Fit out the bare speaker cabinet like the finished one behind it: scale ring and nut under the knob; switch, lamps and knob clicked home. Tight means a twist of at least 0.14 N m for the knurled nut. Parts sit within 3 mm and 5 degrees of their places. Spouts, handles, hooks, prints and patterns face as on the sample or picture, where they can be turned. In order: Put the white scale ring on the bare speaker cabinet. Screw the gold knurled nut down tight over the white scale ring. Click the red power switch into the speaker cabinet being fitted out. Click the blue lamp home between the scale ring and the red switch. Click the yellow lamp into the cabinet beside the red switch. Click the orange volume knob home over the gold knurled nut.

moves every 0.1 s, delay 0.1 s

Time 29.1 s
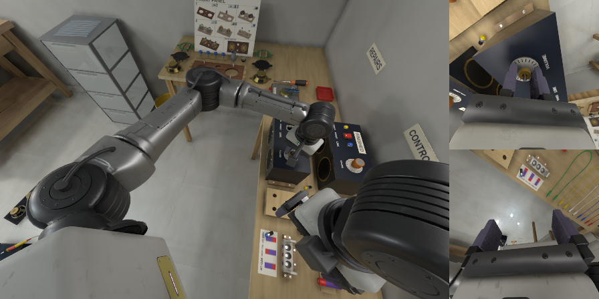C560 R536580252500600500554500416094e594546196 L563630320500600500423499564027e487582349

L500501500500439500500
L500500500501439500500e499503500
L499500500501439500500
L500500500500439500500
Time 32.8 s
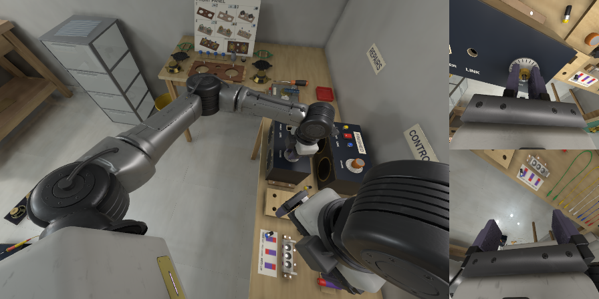C560 R536580252500600500554500416094e594547196 L563630320499600500494500400020e486586348

L500500500500562500500e500494501
L501500500500561500500
L501500500500561500500
L501500500500561500500
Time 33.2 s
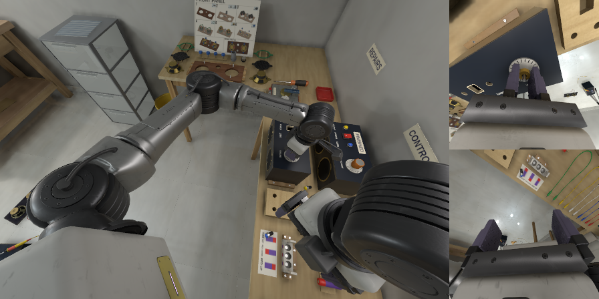C560 R536580252500600500554500416094e594547196 L563630321500600501419500441020e486585349

L501500500500562501500e500494501
L501500500500562501500
L500500500500561500500
L500500499500561500500
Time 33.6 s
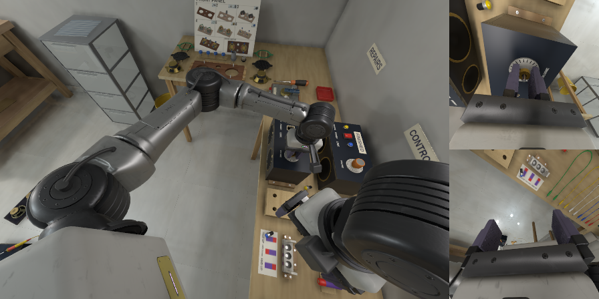C560 R536580252500600500554500416094e594546196 L563630321500600501403500525020e487583349

L500500499500561501500e501495500
L500500499500562500500
L500500499500562500500
L500500499500559501500
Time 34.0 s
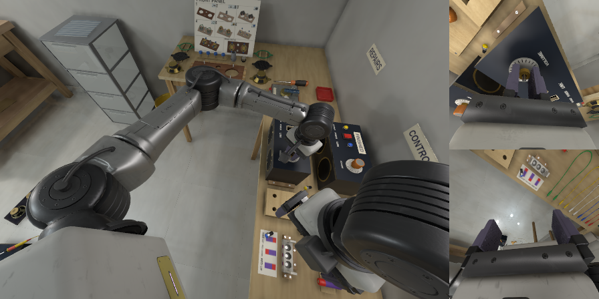C560 R536580252500600500554500416094e594547196 L563630320500600501448500585020e486582349

L500500499500554501500e501496500
L500500499500540501500
L500500499500520500500
hold
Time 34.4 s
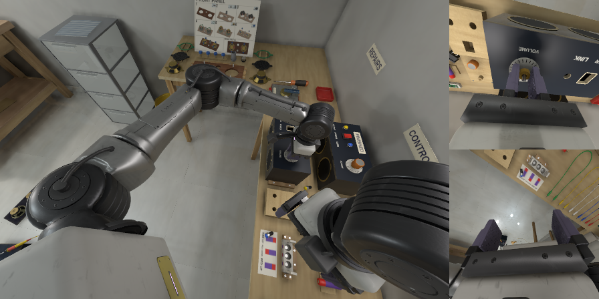C560 R536580252500600500554500416094e594547196 L563630320500600500522500597020e487580349

hold
L500500499500500500510
L500500499500500500507
hold
hold
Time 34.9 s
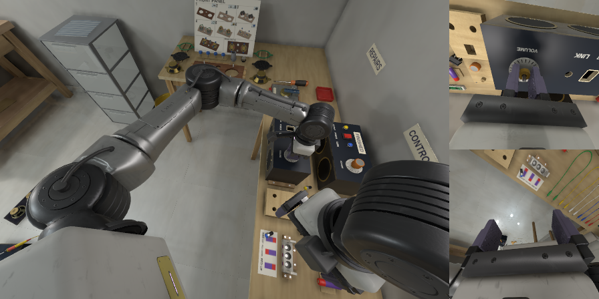C560 R536580252500600500554500416094e594547196 L563630320500600500525500597022e487580349

hold
L500500501
L500500501500498500500
L500500501500488500500
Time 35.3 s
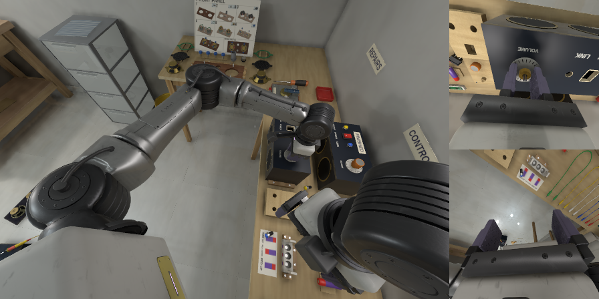C560 R536580252500600500554500416094e594547196 L563630320500600501524499597027e487580349

L500500500500476500500
L500500500500462500500e500500500
L500500500500451500500
L500500500500445500500
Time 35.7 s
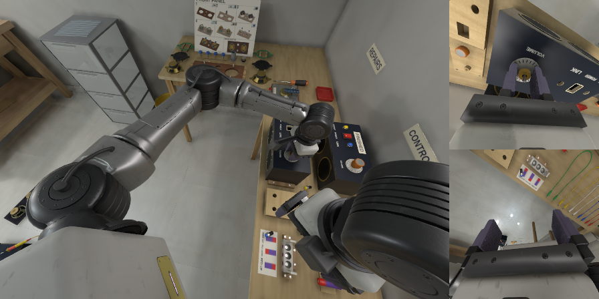C560 R536580252500600500554500416094e594547196 L563630320500600500484500599027e487581349

L500500500500443500500
L500500500500443500500e500501500
L500500500500444500500
L500500500501443500500
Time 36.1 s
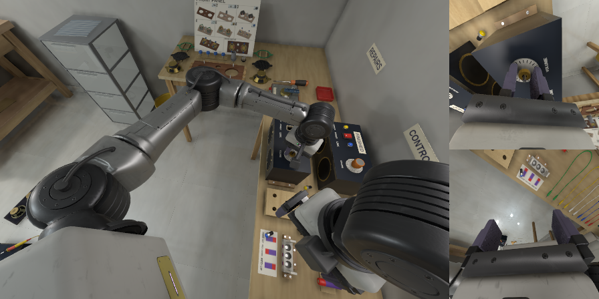C560 R536580252500600500554500416094e594546196 L563630320500600500417500556027e487582349

L500500500501443500500
L500500500500444499500
L500500501500444499500e499502500
L499500501500444500500
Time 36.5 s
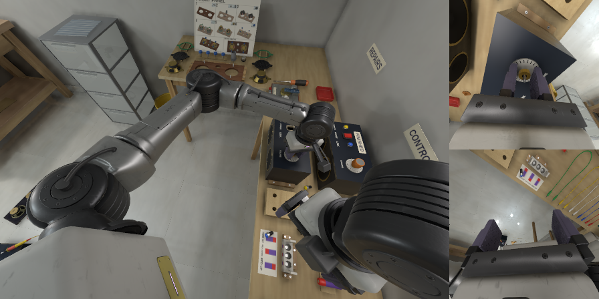C560 R536580252500600500554500416094e594546196 L563630320500600501402500479027e486584349

L500500500500444500500
L500501499500444500500
L500500499500443500500e501504499
L500500500500444500500
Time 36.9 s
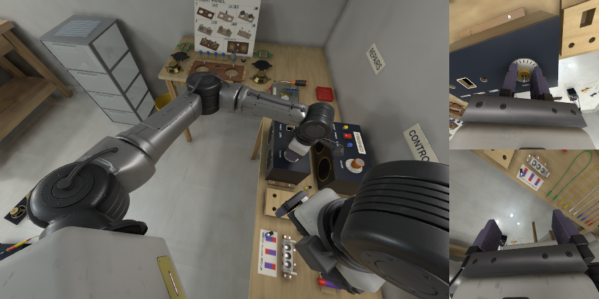C560 R536580252500600500554500416094e594547196 L563630320500600501448500415027e486586349

L500500501500444500500
L500500500500443500500e501503499
L500500499500443500500
L500499500500444500500
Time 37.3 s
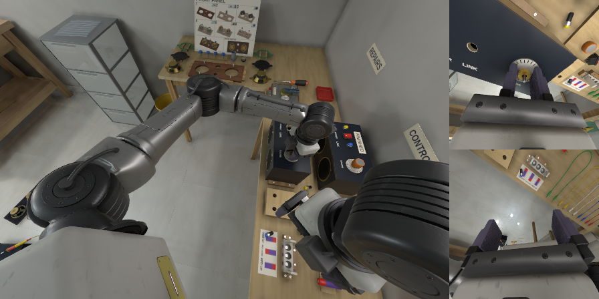C560 R536580252500600500554500416094e594546196 L563630320499600500526500403027e486587348

L500500500500444500500
L500500500500444500500
L500501499500444500500e500504499
L500500500501448499500
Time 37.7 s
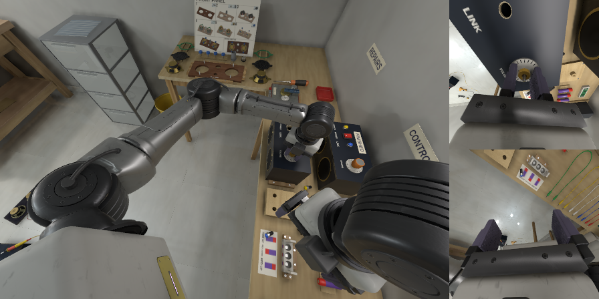C560 R536580252500600500554500416094e594546196 L563630320499600500582501443027e486590348

L500500500501455499500
L500500500500472500500
hold
hold
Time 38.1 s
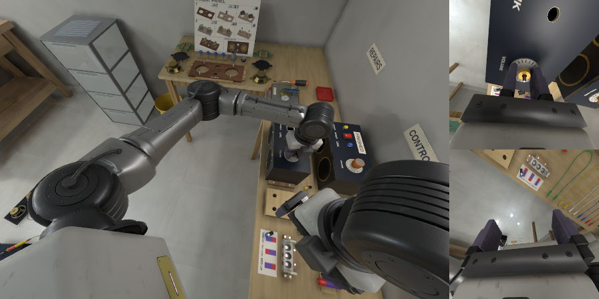C560 R536580252500600500554500416094e594547196 L563630320500600500600500502027e486591347

hold
L500500500500500500473
hold
hold
hold
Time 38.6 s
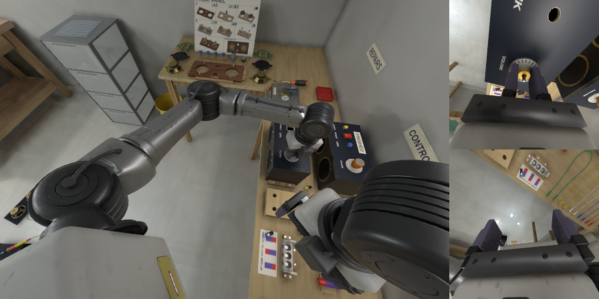C560 R536580252500600500554500416094e594547196 L563630320500600500600500503021e486591347

hold
hold
L500500500500506500500
L500500500500517500500
L500500500500531500500
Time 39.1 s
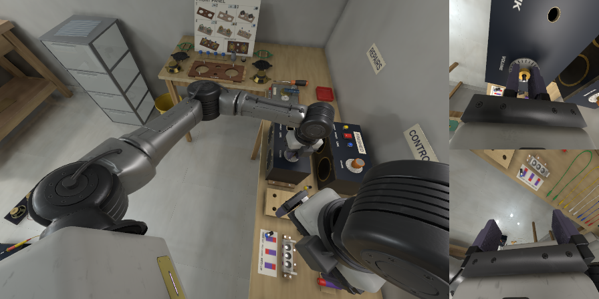C560 R536580252500600500554500416094e594547196 L563630320500600500600500502020e486591347

L500500500500544500500e500492502
L500500500500553500500
L500500500500556500500
L500500500500557500500
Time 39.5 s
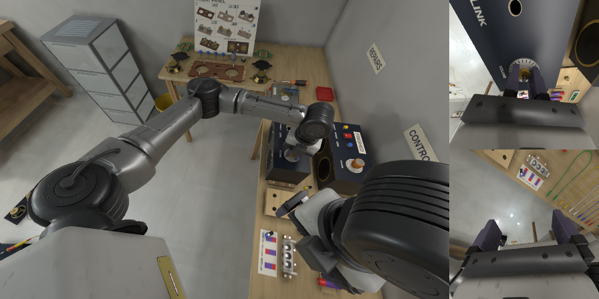C560 R536580252500600500554500416094e594547196 L563630320500600500584500445020e486589348

L500500500500556500500
L500500500500556501500
L500500500500556501500e501492501
L500500500500557500500
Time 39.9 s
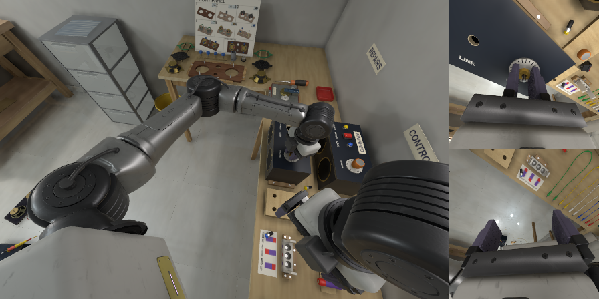C560 R536580252500600500554500416094e594547196 L563630320500600500528500404020e486588348

L501500500500557500500
L501500500500557501500
L501500500500556500500
L501500500499556500500e500494501
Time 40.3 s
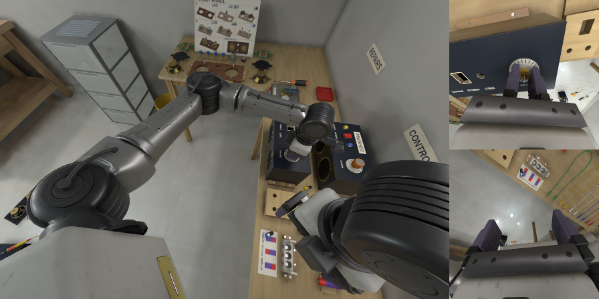C560 R536580252500600500554500416094e594547196 L563630321499600501441500419020e487585348

L501500500499557500500
L501500500500557500500
L501500499500556500500
L501500499500556500500
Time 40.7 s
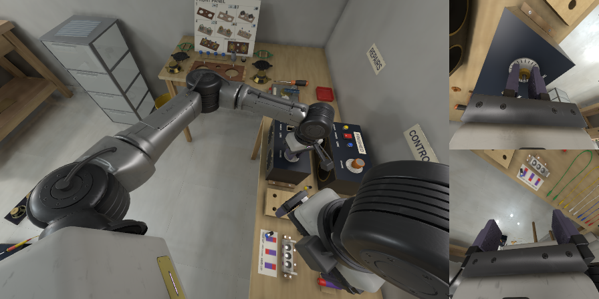C560 R536580252500600500554500416094e594547196 L563631321500600501401500487020e486584349

L500500499500556500500e500494501
L500500499500557501500
L500500499500557501500
L500500499500557500500
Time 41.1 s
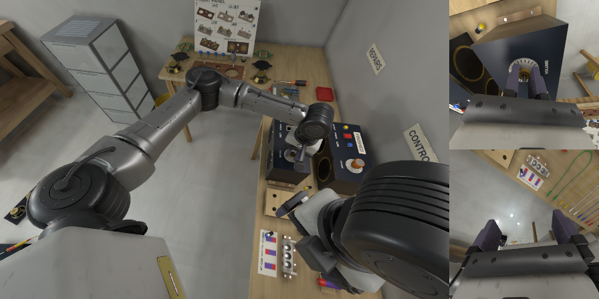C560 R536580252500600500554500416094e594547196 L563631321500600500416500554020e486582349

L500500499500557500500
L500500499500554500500e502494500
L500500499500550500500
L500500499500537500500
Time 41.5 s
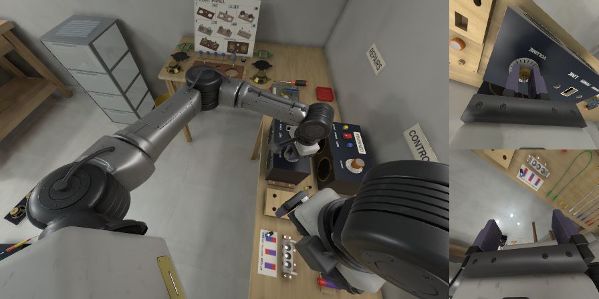C560 R536580252500600500554500416094e594547196 L563631320500600500490500600020e486581349

L500500499500518500500
L500500499500505500500
hold
hold
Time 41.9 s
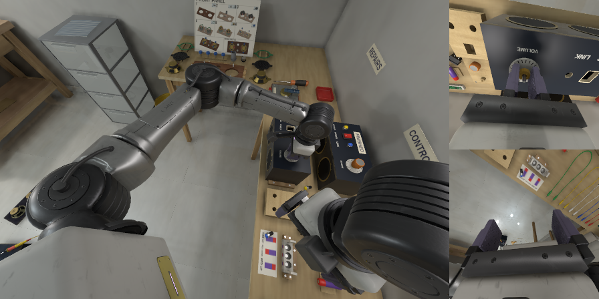C560 R536580252500600500554500416094e594546196 L563631320500600500524500597020e486580349

L500500500500500500510
L500500500500500500507
hold
hold
L500500500500493500500
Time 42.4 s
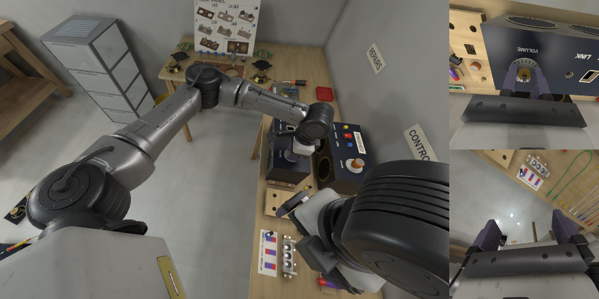C560 R536580252500600500554500416094e594546196 L563630320500600500524500597027e486580349

L500500500500482500500
L500500500500469500500
L500500500500456500500
L500500500500447500500e500500500
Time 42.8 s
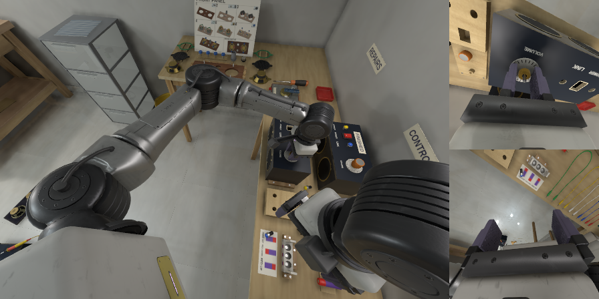C560 R536580252500600500554500416094e594546196 L563630320500600500501500600027e486581349

L500500500500444500500
L500500500500443500500
L500500500500443500500
L500500500500443500500
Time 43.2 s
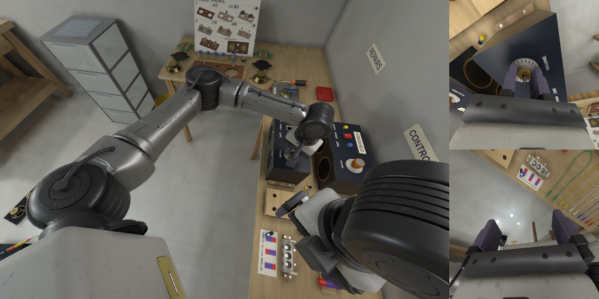C560 R536580252500600500554500416094e594546196 L563630320500600500423500564027e486581349

L500500500500443500500
L500500500500443500500e502501499
L500500500500443500500
L500500501500443500500
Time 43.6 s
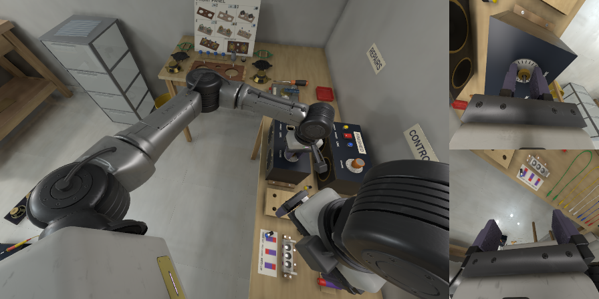C560 R536580252500600500554500416094e594547196 L563631320500600500401500488027e486583349

L500500500500444500500
L500500500500444500500
L500500500500443500500e499502500
L500500500500443500500
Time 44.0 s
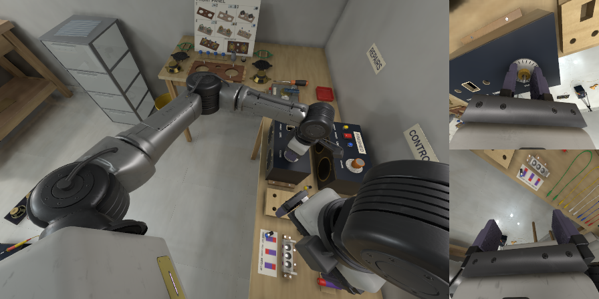C560 R536580252500600500554500416094e594547196 L563630321500600500440500420027e486585349

L500500500500444500500
L500500500500444500500
L499500500500444500500
L500500500500443500500e501503499
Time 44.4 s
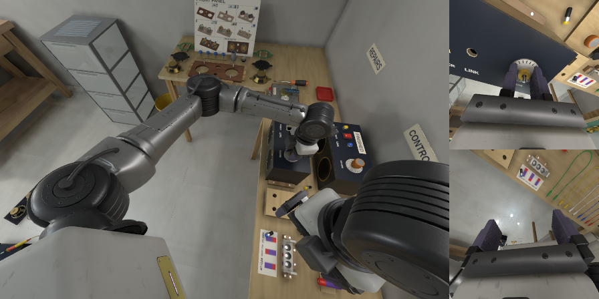C560 R536580252500600500554500416094e594547196 L563631321500600500517500401027e486587348

L500500499500443500500
L500500499500443500500
L500500499500443500500
L500500500500446500500e500504499
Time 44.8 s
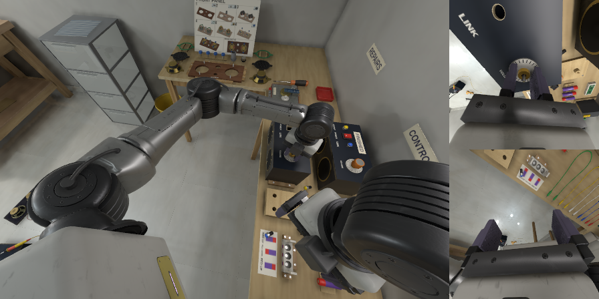C560 R536580252500600500554500416094e594547196 L563630320500600500584500445027e486589348

L500500500500450500500
L500500500500463500500
L500501500500482500500
L500500500
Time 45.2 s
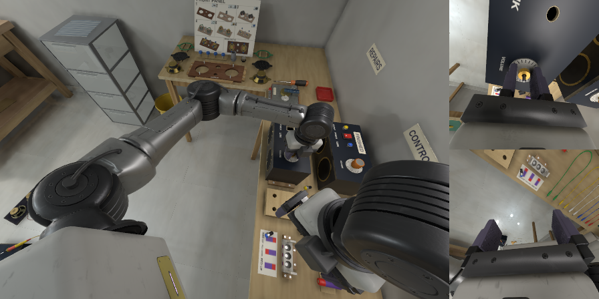C560 R536580252500600500554500416094e594547196 L563631320500600500600500504027e486591347

hold
hold
L500500500500500500473
hold
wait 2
